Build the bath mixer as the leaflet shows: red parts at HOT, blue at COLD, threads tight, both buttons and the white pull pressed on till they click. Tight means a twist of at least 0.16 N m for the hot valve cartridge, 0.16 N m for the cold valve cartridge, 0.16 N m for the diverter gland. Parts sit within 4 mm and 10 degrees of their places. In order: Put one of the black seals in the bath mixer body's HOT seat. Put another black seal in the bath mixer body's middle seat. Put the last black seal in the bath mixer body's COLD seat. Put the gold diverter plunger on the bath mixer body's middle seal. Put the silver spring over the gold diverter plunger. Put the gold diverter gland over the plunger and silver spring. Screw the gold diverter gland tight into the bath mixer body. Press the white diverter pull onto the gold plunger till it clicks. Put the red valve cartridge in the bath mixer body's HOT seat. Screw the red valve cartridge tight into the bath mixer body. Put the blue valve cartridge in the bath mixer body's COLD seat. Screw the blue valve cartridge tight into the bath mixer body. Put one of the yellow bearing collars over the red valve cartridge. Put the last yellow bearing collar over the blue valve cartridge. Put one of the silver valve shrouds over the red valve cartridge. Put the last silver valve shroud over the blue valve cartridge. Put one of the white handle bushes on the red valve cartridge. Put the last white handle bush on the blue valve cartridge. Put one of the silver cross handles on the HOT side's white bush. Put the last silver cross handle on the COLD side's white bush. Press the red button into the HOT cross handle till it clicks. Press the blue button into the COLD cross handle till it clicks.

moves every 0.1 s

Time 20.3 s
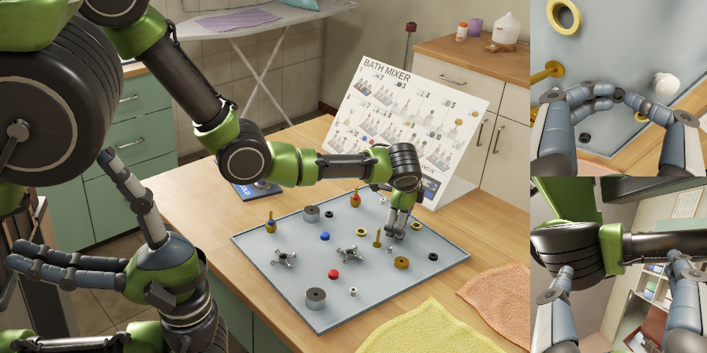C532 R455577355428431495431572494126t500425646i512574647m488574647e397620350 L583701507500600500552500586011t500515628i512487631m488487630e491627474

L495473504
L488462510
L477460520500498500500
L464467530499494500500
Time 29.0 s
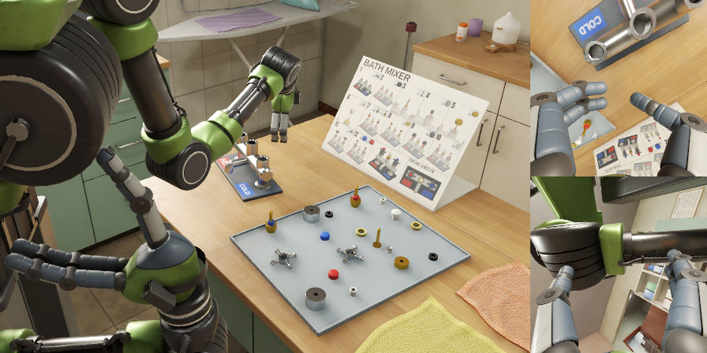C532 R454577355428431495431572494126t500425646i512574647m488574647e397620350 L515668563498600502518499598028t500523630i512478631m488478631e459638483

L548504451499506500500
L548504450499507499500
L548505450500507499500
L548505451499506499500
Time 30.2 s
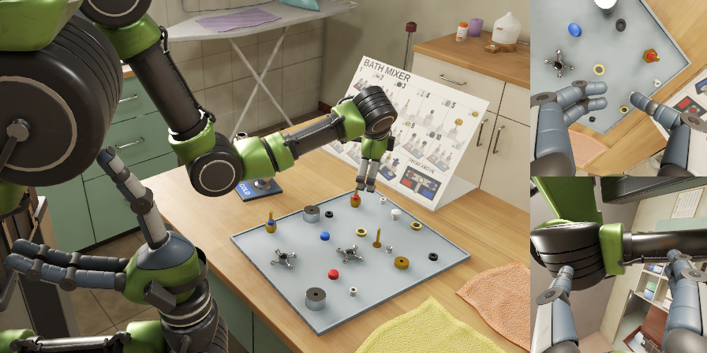C532 R455577355428431495431572494126t500425646i512574647m488574647e397620350 L565673514499600501539499592028t500523630i512478631m488478631e478634474

L548503451499506499500
L548503451499506499500
L548503451500506499500
L547505452500506499500
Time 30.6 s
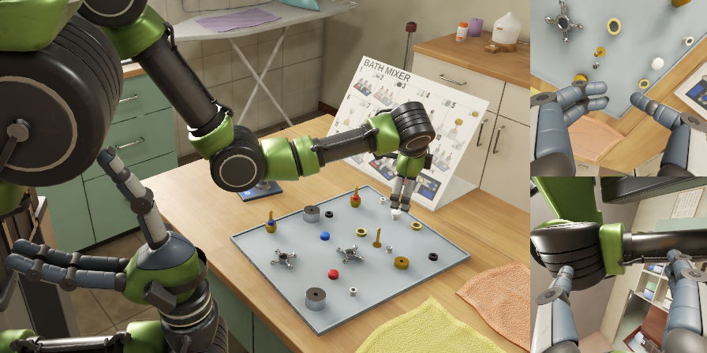C532 R455577355428431495431572494126t500425646i512574647m488574647e397620350 L582675497499600500545500589028t500523630i512478631m488478631e490628470

L543510455500506499500
L538517460499505499500
L525523473499504499500
L513525486
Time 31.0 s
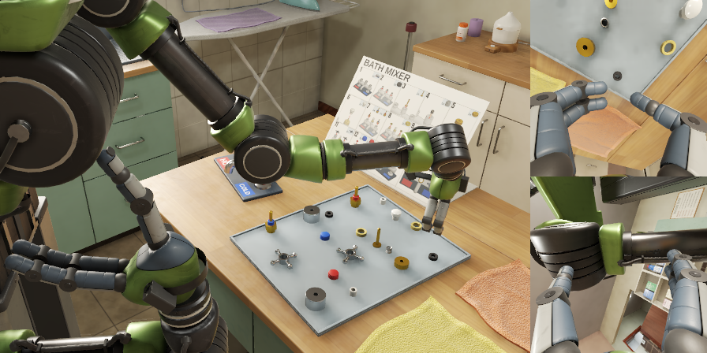C532 R455577355428431495431572494126t500425646i512574647m488574647e397620350 L596680483500600500551500586028t500523630i512478631m488478631e501621466

L503519496
L500510499
hold
hold
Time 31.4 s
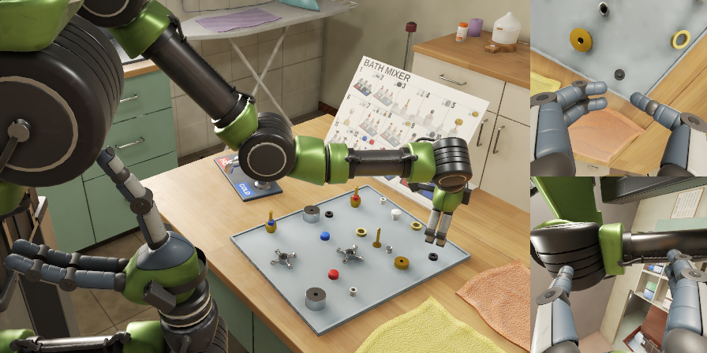C532 R454577355428431495431572494126t500425646i512574647m488574647e397620350 L597685482500600500551500586028t500523630i512478631m488478631e502620465

hold
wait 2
L499500501
L498500502
hold
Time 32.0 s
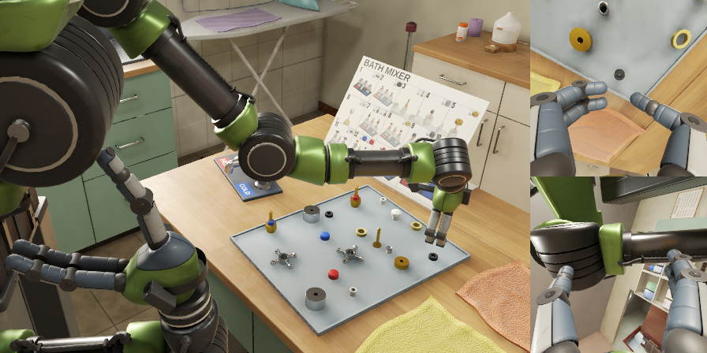C532 R455577355428431495431572494126t500425646i512574647m488574647e397620350 L598685482500600500551500586028t500523630i512478631m488478631e502620466

hold
hold
L498505501
L498512502
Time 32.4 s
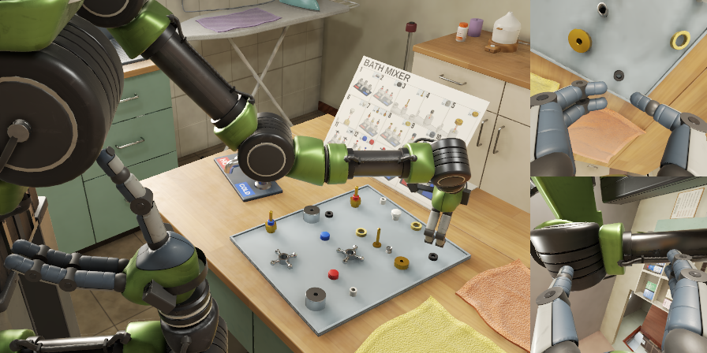C532 R455577355428431495431572494126t500425646i512574647m488574647e397620350 L597686483500600500551500586028t500523630i512478631m488478631e502620466

L497522503
L498529503
L498532502
L499530501
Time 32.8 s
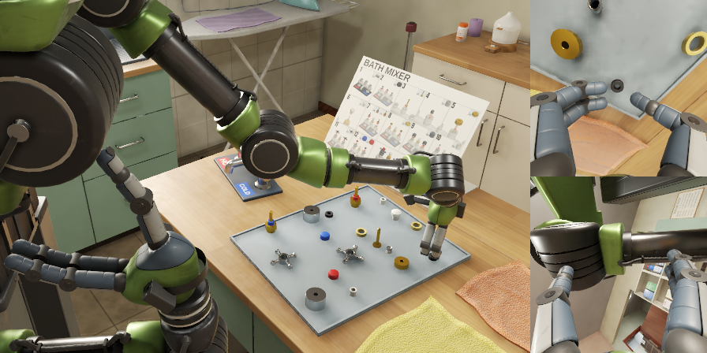C532 R455577355428431495431572494126t500425646i512574647m488574647e397620350 L597696484500600500551500586028t500523630i512478631m488478631e504619466

L498523500
L499515499
L499507500
L499503500
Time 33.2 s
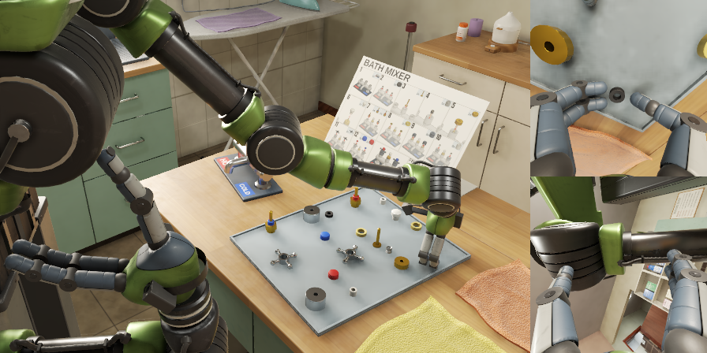C532 R455577355428431495431572494126t500425646i512574647m488574647e397620350 L597701484500600500551500586028t500523629i512478631m488478631e506617466

hold
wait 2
Lt500495501i500506500m500505500
Lt500495501
Lt500495500i500506500m500505500
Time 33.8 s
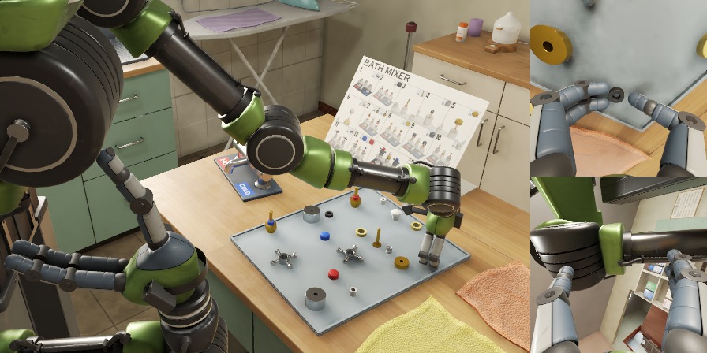C532 R455577355428431495431572494126t500425646i512574647m488574647e397620350 L597701484501600500551500586021t500520630i512481631m488482631e506617466

Lt500495500i500506500m500505500
Lt500495500i500506500m500505500
Lt500495500i500506499m500505499
Lt500501500i500501499m500503499
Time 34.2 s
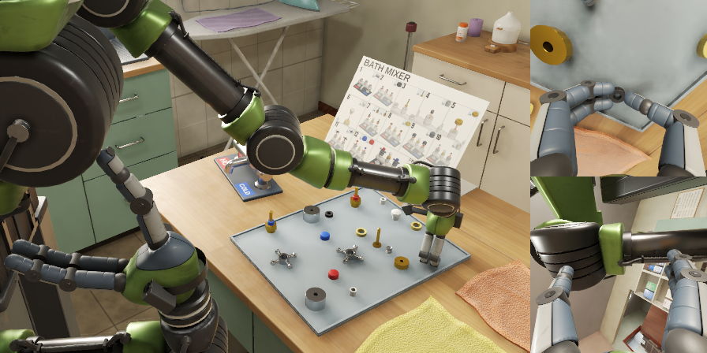C532 R455577355428431495431572494126t500425646i512574647m488574647e397620350 L597701484501600500551500586011t500515630i512487632m488486631e506617466

Lt500498499i500502498m500501499
Lt500496497i500504497m500503498
Li500504498
hold
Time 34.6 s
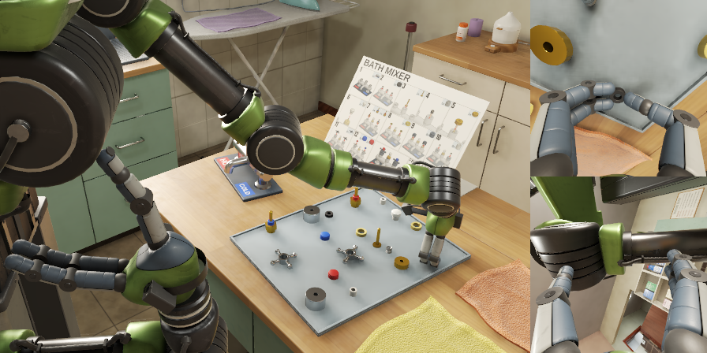C532 R455577355428431495431572494126t500425646i512574647m488574647e397620350 L597701484500600500551500586011t500515628i512487631m488487630e506617466

hold
L499498500
L499497500
L499495500
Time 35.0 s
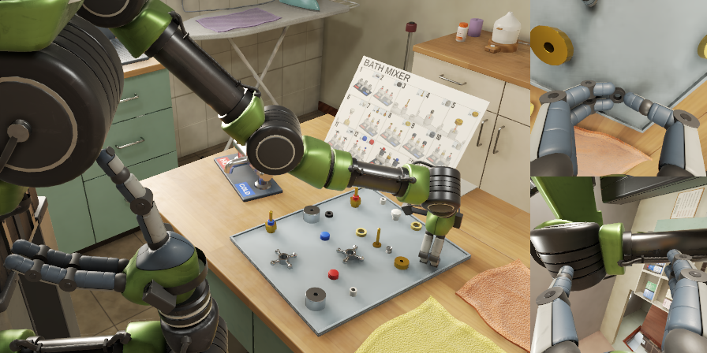C532 R455577355428431495431572494126t500425646i512574647m488574647e397620350 L597701484500600500551500586011t500515628i512487631m488487630e506617466

L499494500
L499494500
hold
hold
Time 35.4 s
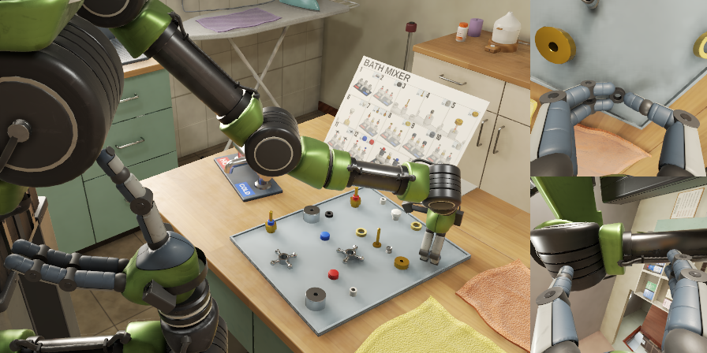C532 R455577355428431495431572494126t500425646i512574647m488574647e397620350 L597700484500600500551500586011t500514628i512487631m488487630e505617466

hold
L499498500
R499496500e501496500 L499494500e502494500
R498488500e500489500 L499488500e502487500
R498479500e500480500 L499478500e502479500
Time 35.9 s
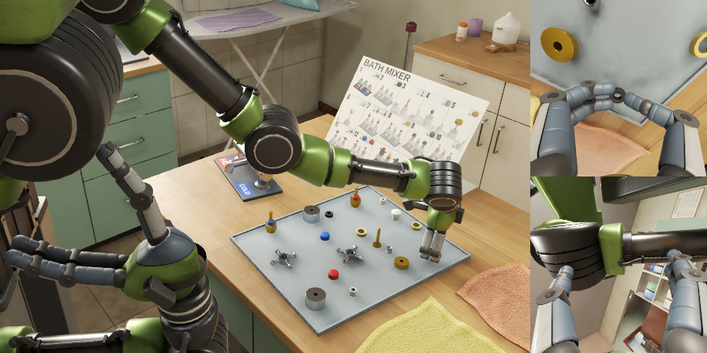C532 R455575355428431495431572494126t500425646i512574647m488574647e397619350 L597697484500600500551500586011t500514628i512487631m488487630e505616466

R498471500e500475500 L499471500e500475500
R499467500e500473500 L499466500e499474500
R499468500e500473500 L499467500e500473500
R499470500e500473500 L499469500e501472500
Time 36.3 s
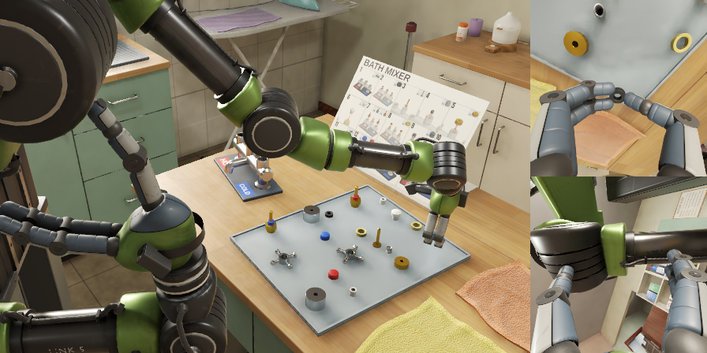C532 R455564355428431495431572494126t500425646i512574647m488574647e397610350 L597686484500600500551500586010t500514628i512487631m488487630e505608466

R499472500e500473500 L499472500e502471500
R499473500e500473500 L499473500e502471500
R498474500e500473500 L499473500e502471500
R498477500e501473500 L499476500e503470500
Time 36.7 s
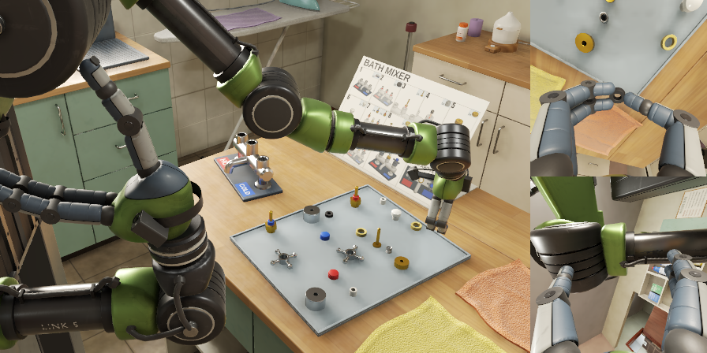C532 R455555355428431495431572494126t500425646i512574647m488574647e397600350 L597677484500600500551500586010t500514628i512487631m488487630e505598466

R498484500e501478500 L499482500e504474500
L498491500
hold
R499499500
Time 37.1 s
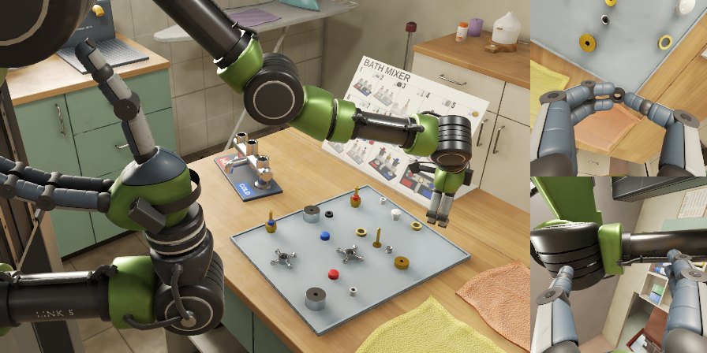C532 R454552355428431495431572494126t500425646i512574647m488574647e397595350 L597674484500600500551500586010t500514628i512487631m488487630e505592466

hold
hold
hold
L493498505500499500500
L485497512500498500500t500497500i500504498
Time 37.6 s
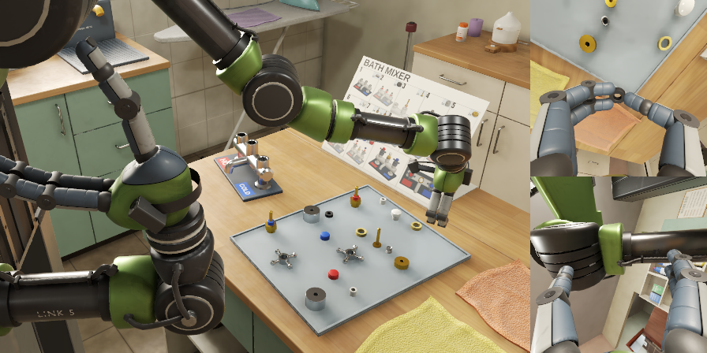C532 R455552355428431495431572494126t500425646i512574647m488574647e397595350 L596674484500600500551500586010t500514628i512487631m488487630e505593466

L473496523500497500500
L463495532500497500500
L455493539500496500500
L451493543500495500500
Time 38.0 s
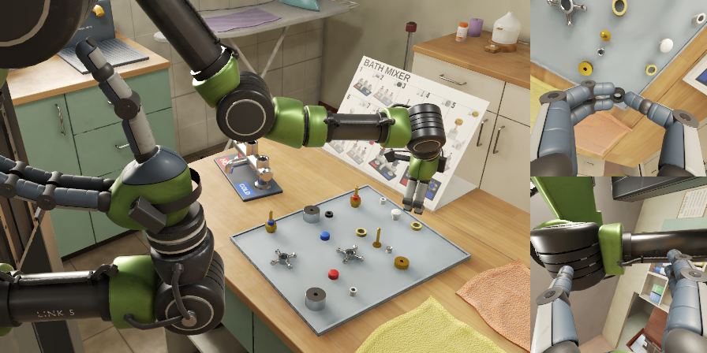C532 R455552355428431495431572494126t500425646i512574647m488574647e397595350 L584672495500600500547500588011t500515629i512487631m488487631e492601469

L449493544500495501500
L449493544500495501500
L449493544500495501500
L450493544500495500500
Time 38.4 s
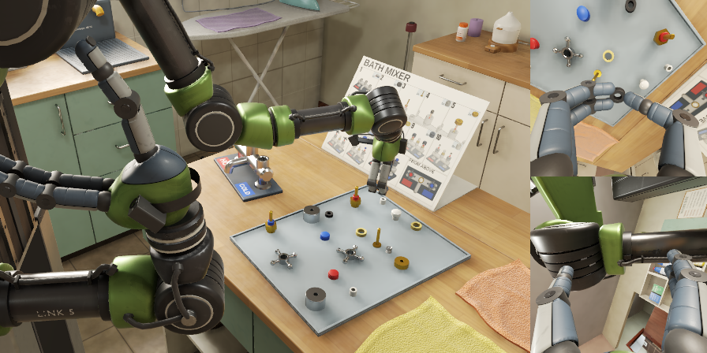C532 R455552355428431495431572494126t500425646i512574647m488574647e397595350 L567670510500600500542500591011t500515629i512487631m488487631e477609473

L449493544500495500500
L449493544500495500500
L449493544500495501500
L449493544500495501500
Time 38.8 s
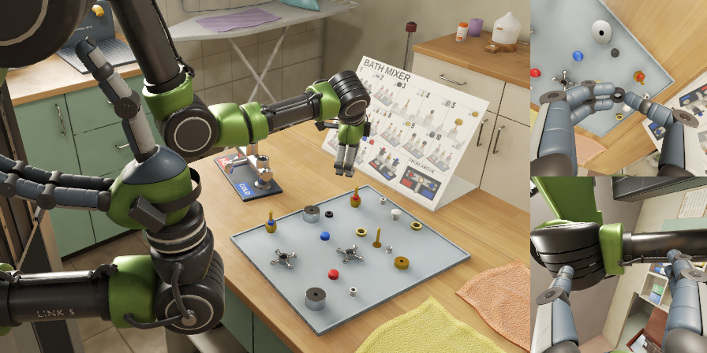C532 R454552355428431495431572494126t500425646i512574647m488574647e397595350 L549668525500600499537501593011t500515629i512487631m488487631e465612474

L449492544500495501500
L450492543500495500500
L450493543500495500500
L450493543501495500500
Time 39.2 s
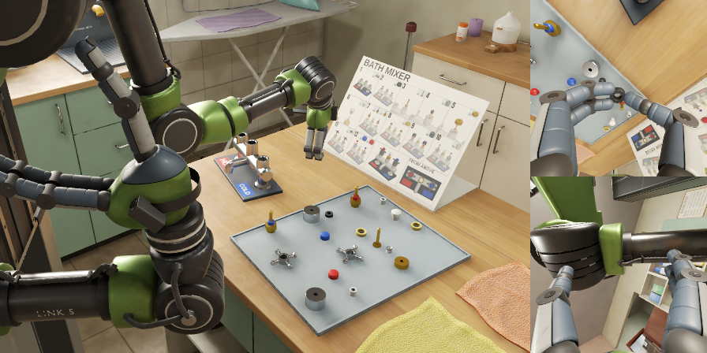C532 R454552355428431495431572494126t500425646i512574647m488574647e397595350 L532666540500600498531502595011t500515629i512487631m488487631e457614474

L449493544501495501500
L449493544500496501500
L449493544500496501500
L450493544500495500500
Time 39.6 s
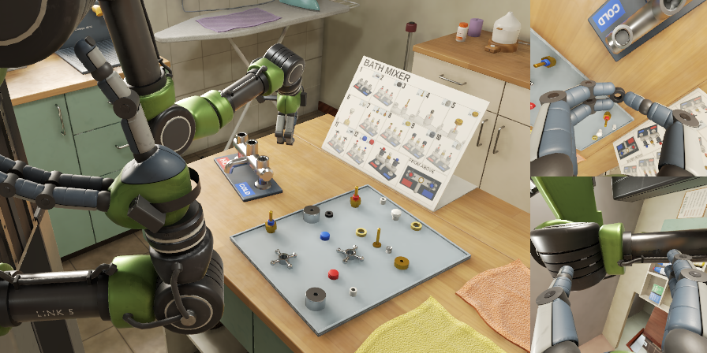C532 R454552355428431495431572494126t500425646i512574647m488574647e397595350 L515664555500600498526502597011t500515629i512487631m488487631e453614475

L450493544501495500500
L450494543501495500500
L453500540500495501500
L458508535500496501500t500496498
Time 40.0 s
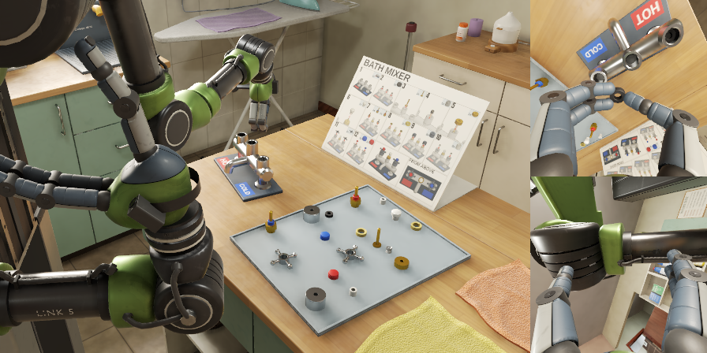C532 R454552355428431495431572494126t500425646i512574647m488574647e397595350 L498663570500600498520502598011t500515629i512487631m488487631e452614479

L472517524
L485522512
L495518504
L498510500501499500500
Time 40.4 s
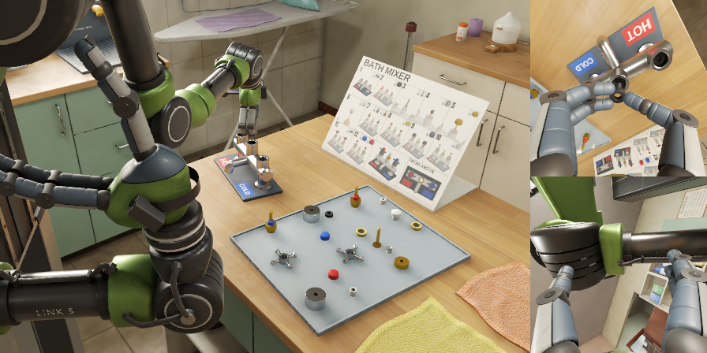C532 R454552355428431495431572494126t500425646i512574647m488574647e397595350 L493669575499600498519502598011t500515629i512487631m488487631e451614481

hold
hold
hold
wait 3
L501499498
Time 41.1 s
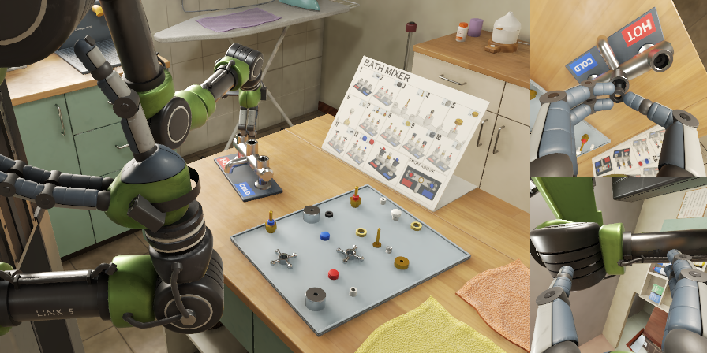C532 R454552355428431495431572494126t500425646i512574647m488574647e397595350 L493670575500600499518502598011t500515629i512487631m488487631e451614481

hold
hold
hold
hold
L500507500501500500500
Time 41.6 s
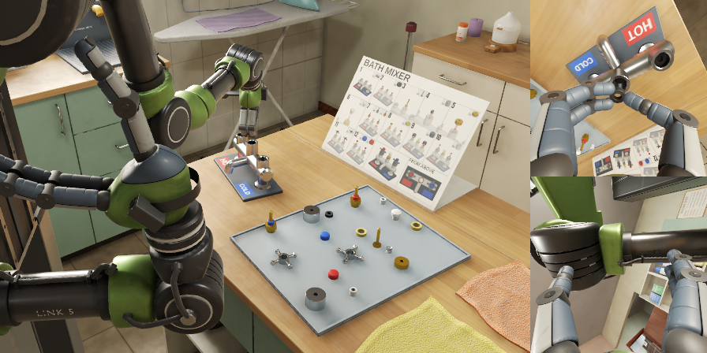C532 R454552355428431495431572494126t500425646i512574647m488574647e397595350 L493670575500600499518502598011t500515629i512487631m488487631e451614481

L501514501502500500500
L501518501
L501516500502500499500
L500510500
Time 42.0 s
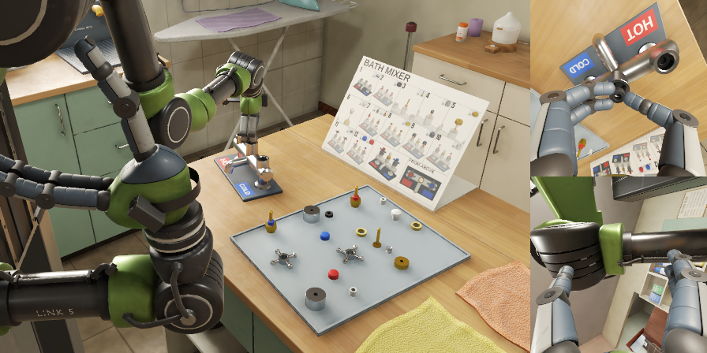C532 R454552355428431495431572494126t500425646i512574647m488574647e397595350 L493675575500600500518500598011t500514629i512487631m488487631e451614481

L499505499
hold
hold
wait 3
Lt500498499i500502499m500501499
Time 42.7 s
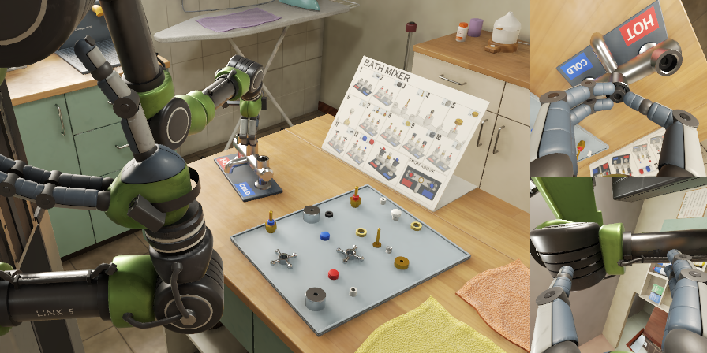C532 R454552355428431495431572494126t500425646i512574647m488574647e397595350 L493676575500600501518499598011t500514629i512487631m488487631e451614480

Lt500501500i500501500m500501500
Lt500502500i500498500m500499500
Lt500503500i500497500m500497500
Lt500504500i500495500m500495500
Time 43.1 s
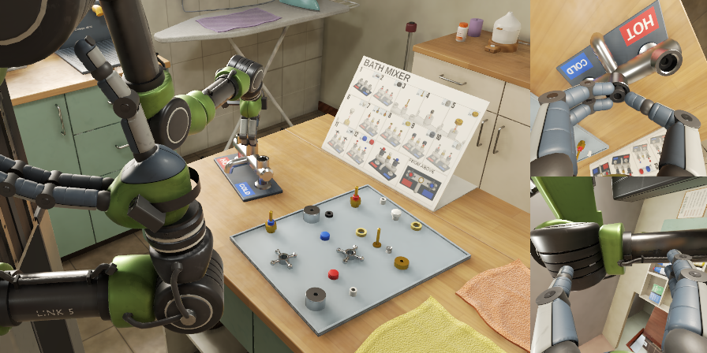C532 R454552355428431495431572494126t500425646i512574647m488574647e397595350 L493676575500600501518499598014t500517629i512485631m488485631e451614480

Lt500506500i500492500m500493500
Lm500494500
hold
Li500499500
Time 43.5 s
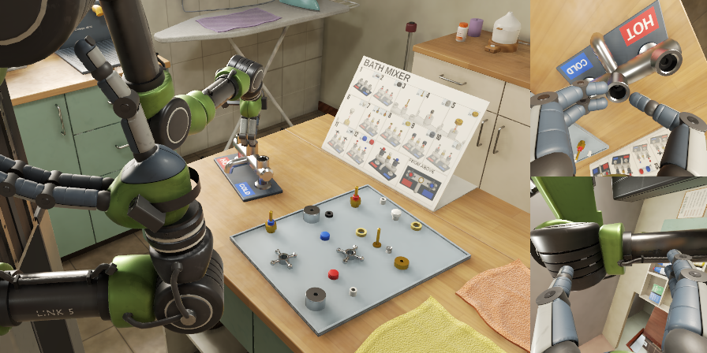C532 R454552355428431495431572494126t500425646i512574647m488574647e397595350 L493676575500600501518499598027t500523629i512478631m488478631e451614480

Lt500501500
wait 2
L500491499
L501481498
L507469491
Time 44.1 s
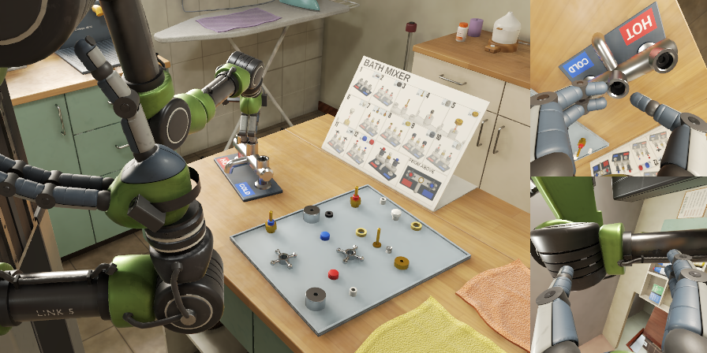C532 R454552355428431495431572494126t500425646i512574647m488574647e397595350 L493673575500600501518499598028t500523629i512478631m488478631e451614480

L516465482500499500500
L528475469500495500500
L537490460499491500500
L543505453499490500500
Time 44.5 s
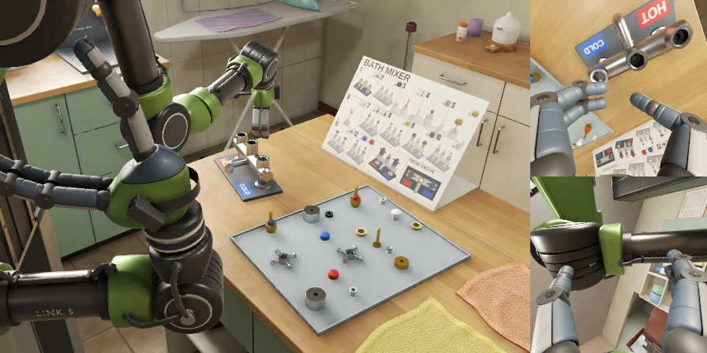C532 R454552355428431495431572494126t500425646i512574647m488574647e397595350 L503665565500600501512499599028t500523629i512478631m488478631e451614477

L545510452499490500500
L545513451500491500500
L545512452500491500500
L545513451499491500500
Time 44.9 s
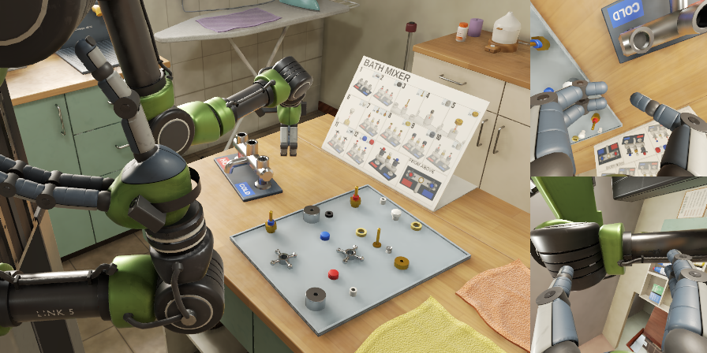C532 R454552355428431495431572494126t500425646i512574647m488574647e397595350 L519670548500600501501499600028t500523629i512478631m488478631e453615474

L545512452499490500500
L545512451499490500500
L544513452499491500500
L541518456499492500500
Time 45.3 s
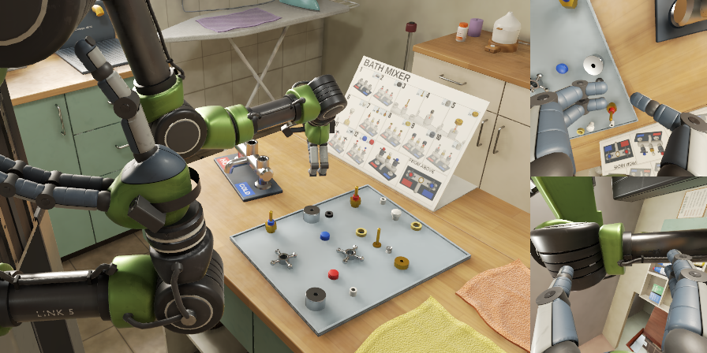C532 R454552355428431495431572494126t500425646i512574647m488574647e397595350 L534674532499600501490499599028t500523629i512478631m488478631e459614474

L534524463500493499500
L522528475500495499500
L511527486
L503519495
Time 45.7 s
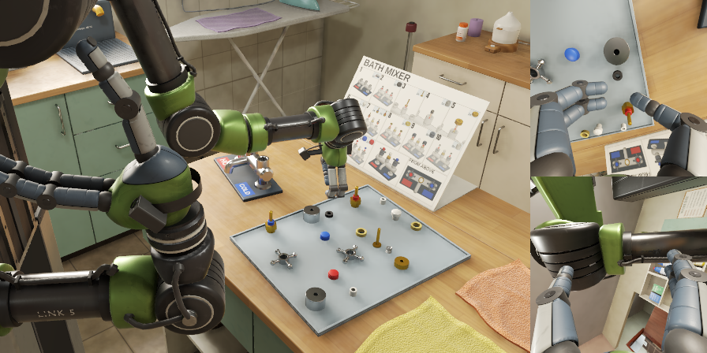C532 R455552355428431495431572494126t500425646i512574647m488574647e397595350 L542684524500600501484499599028t500523629i512478631m488478631e466612474

L500510499
hold
hold
hold
L499509500
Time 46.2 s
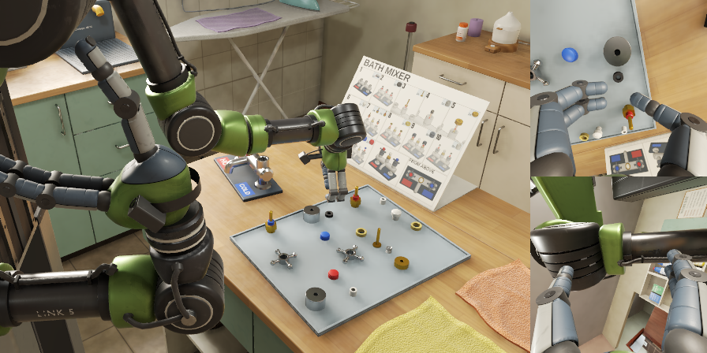C532 R454552355428431495431572494126t500425646i512574647m488574647e397595350 L542685524500600500484500599028t500523629i512478631m488478631e467612474

L499519500
L499532500
L499539500
L498536499
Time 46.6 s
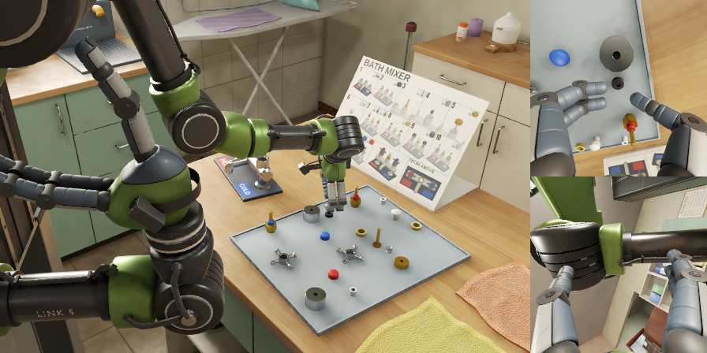C532 R454552355428431495431572494126t500425646i512574647m488574647e397595350 L542694524500600500484500599028t500523629i512478631m488478631e469611475

L499527499
L499514499
L499505499500500500500
hold
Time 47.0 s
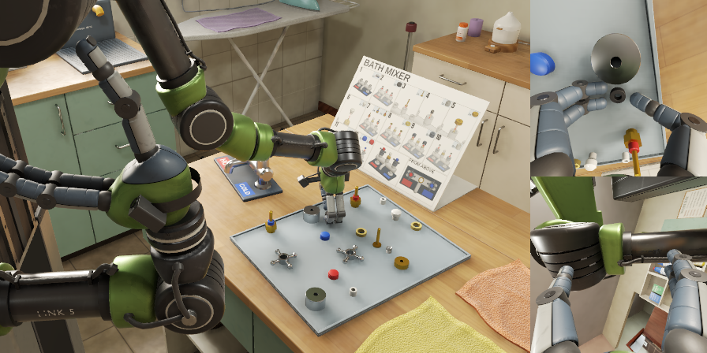C532 R455552355428431495431572494126t500425646i512574647m488574647e397595350 L542701524500600500484500599028t500523629i512478631m488478631e472610476

hold
L499500500
Lt500497501i500505500m500504500
Lt500496501m500505500
Lt500496501i500506500m500505500
